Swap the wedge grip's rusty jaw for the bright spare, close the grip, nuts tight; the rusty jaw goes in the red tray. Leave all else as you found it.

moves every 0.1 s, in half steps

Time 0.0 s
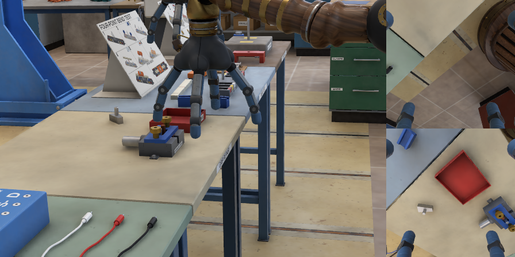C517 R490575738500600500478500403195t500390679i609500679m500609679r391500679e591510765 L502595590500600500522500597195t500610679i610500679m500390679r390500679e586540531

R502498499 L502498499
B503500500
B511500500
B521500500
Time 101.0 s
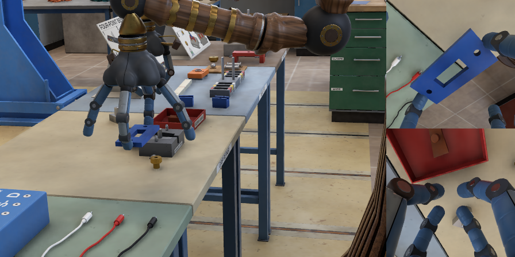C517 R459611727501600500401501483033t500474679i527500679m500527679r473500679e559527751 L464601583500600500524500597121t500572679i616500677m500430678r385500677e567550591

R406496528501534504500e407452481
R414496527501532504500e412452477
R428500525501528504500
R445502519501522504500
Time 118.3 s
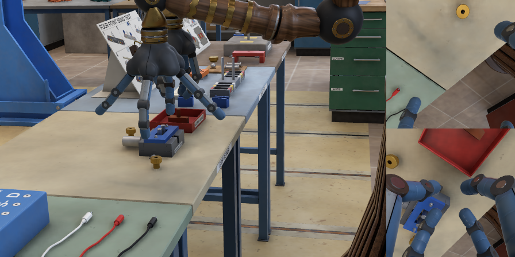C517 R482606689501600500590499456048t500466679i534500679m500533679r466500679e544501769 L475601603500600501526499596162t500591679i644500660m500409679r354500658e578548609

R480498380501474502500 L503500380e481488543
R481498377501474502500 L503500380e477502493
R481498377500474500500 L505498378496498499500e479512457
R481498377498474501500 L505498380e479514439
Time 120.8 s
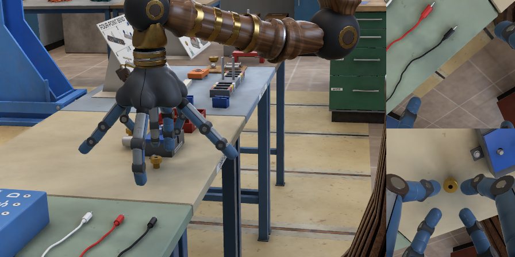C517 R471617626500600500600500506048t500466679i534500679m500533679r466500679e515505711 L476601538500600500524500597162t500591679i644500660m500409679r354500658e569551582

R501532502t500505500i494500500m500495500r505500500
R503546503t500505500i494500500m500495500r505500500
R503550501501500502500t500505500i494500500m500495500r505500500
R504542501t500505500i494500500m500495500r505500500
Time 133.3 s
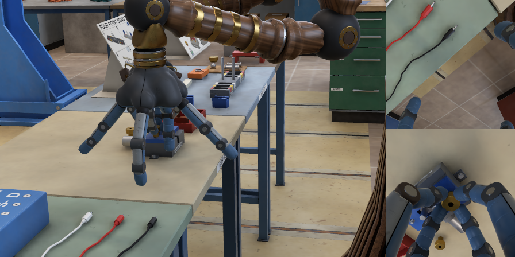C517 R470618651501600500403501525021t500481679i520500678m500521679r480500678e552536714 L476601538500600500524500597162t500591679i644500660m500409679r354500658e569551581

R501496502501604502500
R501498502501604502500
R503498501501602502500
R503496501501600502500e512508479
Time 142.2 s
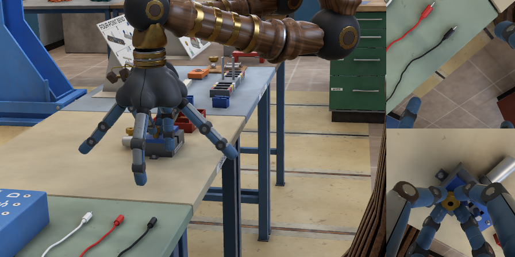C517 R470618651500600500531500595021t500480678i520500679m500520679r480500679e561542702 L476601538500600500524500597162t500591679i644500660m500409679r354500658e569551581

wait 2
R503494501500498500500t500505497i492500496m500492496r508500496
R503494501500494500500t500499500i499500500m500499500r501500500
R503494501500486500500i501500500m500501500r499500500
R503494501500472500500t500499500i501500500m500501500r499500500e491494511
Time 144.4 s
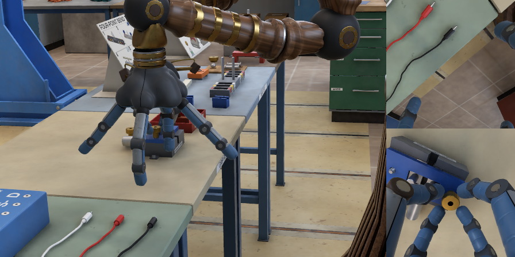C517 R470617651500600501443500418033t500474678i526500679m500527679r474500679e541528724 L476601538500600500524500597162t500591679i644500660m500409679r354500658e569551581

R501498502499400498500
R503496501497400499500e460462520
R503496501497400499500
R503498501500400500500
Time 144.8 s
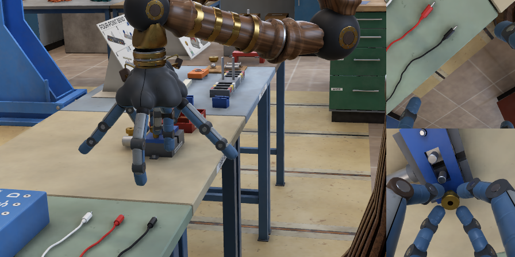C517 R470617651500600500526500403033t500474678i526500679m500527679r474500679e534520729 L476601538500600500524500597162t500591679i644500660m500409679r354500658e569551581

R503498501500400500500
R503498501500400500500e461456509
R501496502499400498500
R501496502499400498500
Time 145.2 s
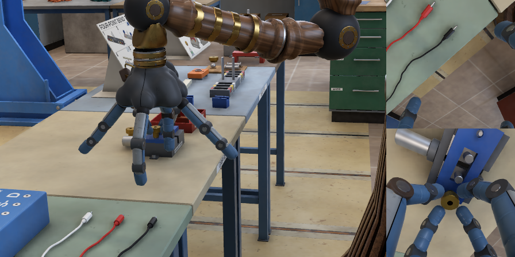C517 R470617651500600501586501449033t500474678i526500679m500527679r474500679e525510731 L476601538500600500524500597162t500591679i644500660m500409679r354500658e569551581

R503498501499400498500
R503498501498400501500
R503498501498400501500e470460500
R503498501500406500500
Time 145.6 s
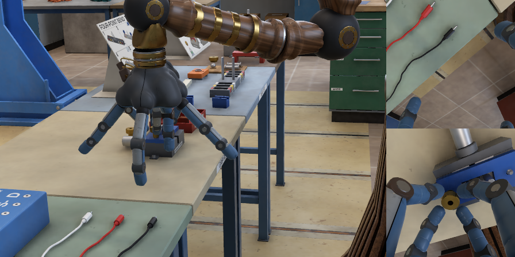C517 R470617651500600500597500523033t500474678i526500679m500527679r474500679e519502732 L476601538500600500524500597162t500591679i644500660m500409679r354500658e569551581

R503496501500442500500
hold
R503498503
hold
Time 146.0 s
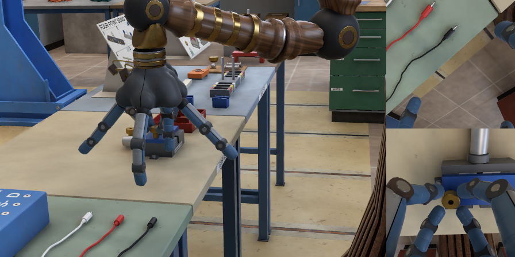C517 R470617651500600500588500547033t500474678i526500679m500527679r474500679e517499732 L476601538500600500524500597162t500591679i644500660m500409679r354500658e569551581

R503500501500500500500
hold
R503498501t500504500i496500500m500495500r505500500
R503498501500502500500
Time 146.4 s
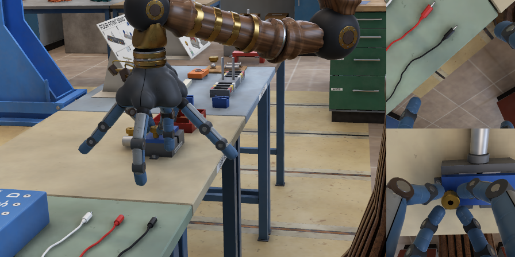C517 R470617651500600500588500547031t500475678i526500679m500526679r475500679e517500731 L476601538500600500524500597162t500591679i644500660m500409679r354500658e569551581

R503498501500504500500t500504500i495500500m500495500r505500500
R503498501500506500500t500504501i495500500m500495500r505500500
R503498501500518500500t500502500i495500500m500495500r505500500
R503498501500538500500i497500498m500497498r504500498
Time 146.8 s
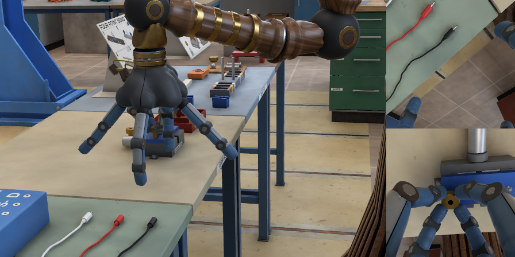C517 R470617651500600500590500543023t500478679i522500680m500521680r479500680e517500731 L476601538500600500524500597162t500591679i644500660m500409679r354500658e569551581

R503500501500560500500t500506496i491500494m500491494r509500494
R503500501498582501500t500510494i485501491m500485491r515500491
R503498501498596501500t500511494i484501491m500485491r516499491e525534500
R503496501500602500500t500510495m500485492
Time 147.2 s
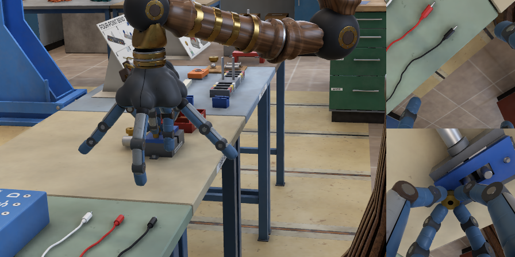C517 R470617651500600499599500484021t500479678i521500678m500520678r480500678e523507732 L476601538500600500524500597162t500591679i644500660m500409679r354500658e569551581

R503496501500602500500
R503496503501604502500i485500492
R503496503503606501500e530536488
R503496501500606500500
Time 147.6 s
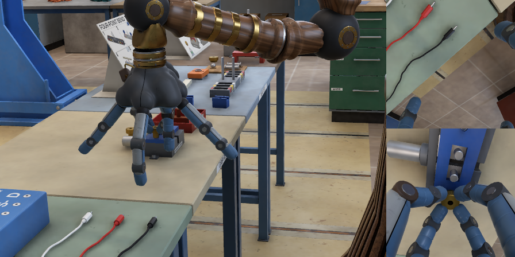C517 R470617651500600500557500418021t500479678i520500678m499520678r480500679e530516731 L476601538500600500524500597162t500591679i644500660m500409679r354500658e569551581

R503496501500606500500
R503496503500606500500
R503496503500604500500e531534479
R503496501501604502500
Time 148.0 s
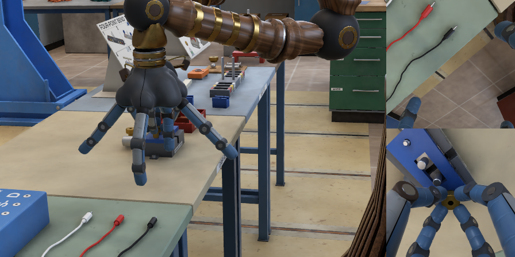C517 R470617651500600499480499402021t500480678i520500678m499520678r480500679e539525727 L476601538500600500524500597162t500591679i644500660m500409679r354500658e569551581

R503496501503606501500
R504496501500606500500e530530471
R504496501500606500500
R504496501501606502500
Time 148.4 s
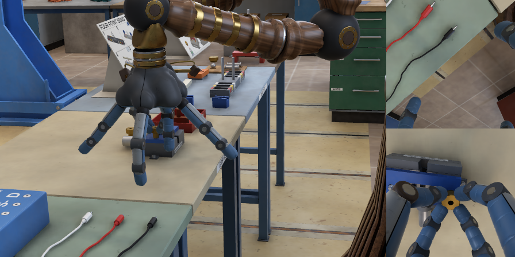C517 R470617651500600500415500447021t500480678i521500678m500520678r480500678e546532720 L476601538500600500524500597162t500591679i644500660m500409679r354500658e569551581

R504496501501606502500e527522468
R504496501500606500500
R503496501500604500500
R504496501501604502500e520516472
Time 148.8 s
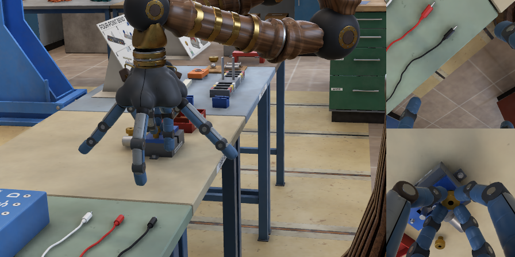C517 R470617651501600500403501525021t500480678i521500678m500520678r480500678e553537713 L476601538500600500524500597162t500591679i644500660m500409679r354500658e569551581

R504496501501604502500
R503496501500604500500
R503496501500602500500
R503496501501600502500e510508480
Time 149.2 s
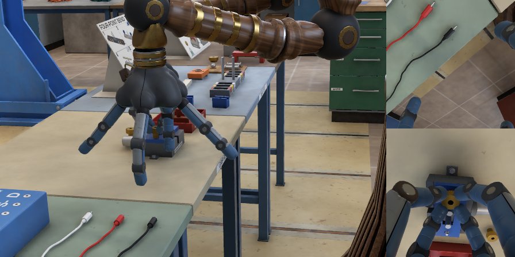C517 R470617651501600500442501581021t500479678i521500678m500520678r480500678e557540707 L476601538500600500524500597162t500591679i644500660m500409679r354500658e569551581

R502496499501600502500
R502496499501600502500
R503496501501592502500
R503496501500558500500
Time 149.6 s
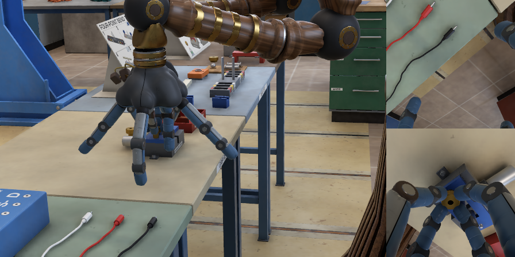C517 R470617651500600500514500599021t500479678i521500678m500520678r480500678e561542703 L476601538500600500524500597162t500591679i644500660m500409679r354500658e569551581

hold
hold
hold
Rt500505497i492500496m500493496r508500496
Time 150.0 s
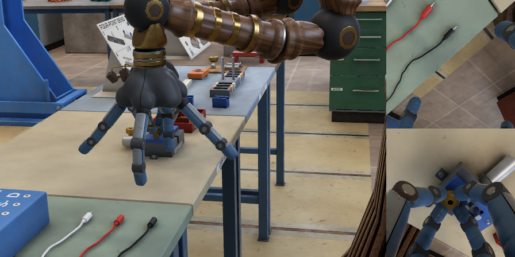C517 R470618651500600500531500595021t500479678i521500678m500519678r480500678e561542702 L476601538500600500524500597162t500591679i644500660m500409679r354500658e569551581

R503496501500494500500t500501500i499500500m501500500r501500500
R503496501500484500500t500499500i501500500m500501500r499500500
R503496501500472500500t500499500i502500500m500501500r499500500e489494510
R503498501500442500500t500498499i502500499m500502499r498500499
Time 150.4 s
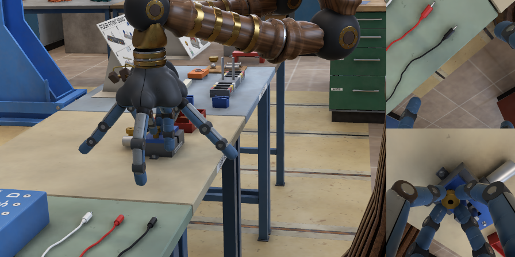C517 R470617651500600500519500598024t500477679i523500679m500521679r479499679e560542703 L476601538500600500524500597162t500591679i644500660m500409679r354500658e569551581

R501498502500414500500t500497499i502500499m500503499r497500499
R501498502500402500500t500497500i503500500m500503500e482490521
R502498499500400500500
R503498501500400500500i501500500m500502500r497501500
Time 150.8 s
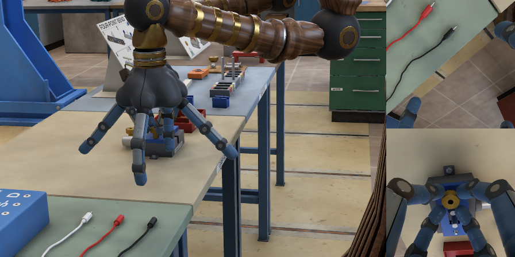C517 R470617651500600501451500587030t500474678i526500678m500524678r476499678e557540707 L476601538500600500524500597162t500591679i644500660m500409679r354500658e569551581

R503498501498400501500i501500500m500502500e477486527
R503498501498400501500m500502501r498500501
R501498504500400500500r499500501
R503498501499400498500e467480528
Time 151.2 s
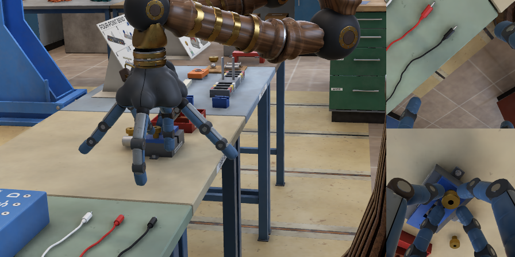C517 R470617651499600500404499528033t500474679i526500678m500526679r473500679e554537713 L476601538500600500524500597162t500591679i644500660m500409679r354500658e569551581

R503498501499400498500
R503498501499400498500
R503498501500398500500e465472529
R501498502500400500500
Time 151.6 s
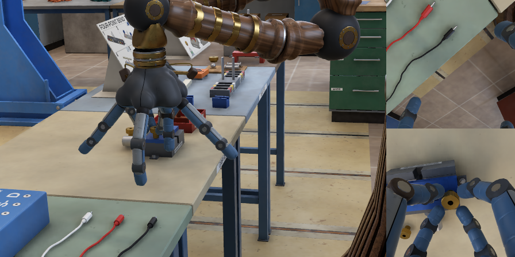C517 R470617651499600500412500453033t500474679i527500678m500527679r473500679e547533720 L476601538500600500524500597162t500591679i644500660m500409679r354500658e569551581

R503498501499400498500
R503498501499400498500e460466526
R503496501500400500500
R501496502499400498500
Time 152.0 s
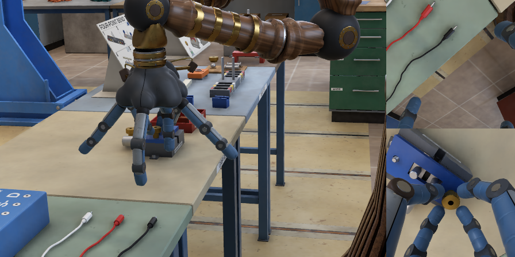C517 R470617651499600501469500405033t500474679i527500678m500527679r473500679e540526726 L476601538500600500524500597162t500591679i644500660m500409679r354500658e569551581

R503498501499400498500e460460520
R503498501499400498500
R503498501498400501500
R503498501498400501500
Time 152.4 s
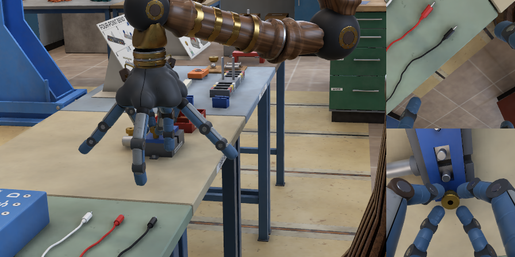C517 R470617651500600500544500410033t500474679i527500678m500527679r473500679e532518730 L476601538500600500524500597162t500591679i644500660m500409679r354500658e569551581

R503496503499400498500e461456509
R501496502499400498500
R501498502500400500500
R503498501500400500500
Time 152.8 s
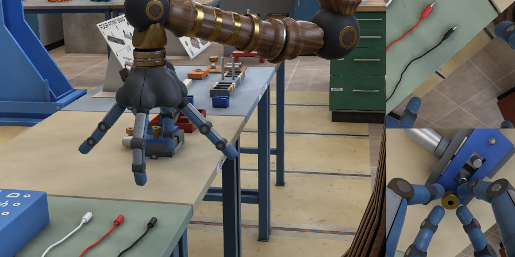C517 R470617651500600500594500466033t500474679i527500678m500527679r473500679e524509732 L476601538500600500524500597162t500591679i644500660m500409679r354500658e569551581

R503496501500400500500e466460499
R503498501499400498500
R503498501499406498500
R501496502498442501500
